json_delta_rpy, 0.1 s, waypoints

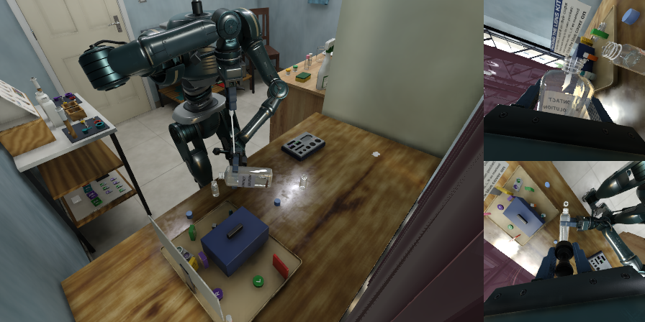R 377 -209 406, -1 -1 -100, -84 54 0, 31. L 376 -221 103, 65 -76 0, -8 -7 -99, 75. Base. Camera 854 -678 744, -53 55 -65, 75 66 -5

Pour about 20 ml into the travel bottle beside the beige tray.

{"right": {"position": {"x": -0.1, "y": 0.2, "z": 0.1}, "rotation": {"roll": 0.0, "pitch": -0.2, "yaw": -0.1}, "grip": 0.23}, "left": {"position": {"x": 12.5, "y": 19.4, "z": 5.1}, "rotation": {"roll": -0.5, "pitch": -0.3, "yaw": 4.2}, "grip": 0.64}, "base": {"forward": -0.2, "left": 0.6, "turn_left": 0.0}}
